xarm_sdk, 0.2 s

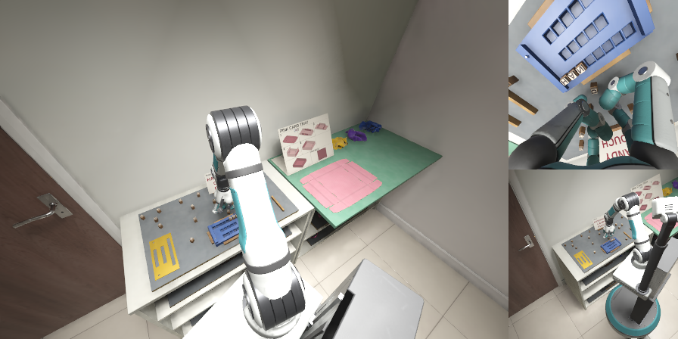R 491 -196 71, -1 -1 -100, 96 -28 -1, 33, tips 0 28 100, 25 -8 109, 11 15 147, -16 22 108, -17 -6 147. Base. Camera 0 125 854, 51 -53 -67, -72 -69 0
arm.set_servo_cartesian([490.9, -196.3, 71.1, -179.5, 0.8, 73.6])
arm.set_gripper_position(178)
arm.move_thumb(0.0, 27.9, 99.7)
arm.move_index(25.2, -8.4, 108.8)
arm.move_middle(10.8, 15.2, 146.5)
arm.move_ring(-15.6, 22.2, 108.4)
arm.move_little(-17.4, -6.1, 146.8)
base.move(0.0, 0.0, 0.0)

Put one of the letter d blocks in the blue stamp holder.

arm.set_servo_cartesian([491.6, -196.7, 52.4, -180.0, 0.2, 82.4])
arm.set_gripper_position(179)
arm.move_thumb(0.0, 27.9, 99.6)
arm.move_index(25.5, -7.8, 109.4)
arm.move_middle(11.0, 15.0, 146.6)
arm.move_ring(-16.0, 21.9, 108.8)
arm.move_little(-17.3, -6.0, 146.8)
base.move(0.0, 0.1, 0.0)
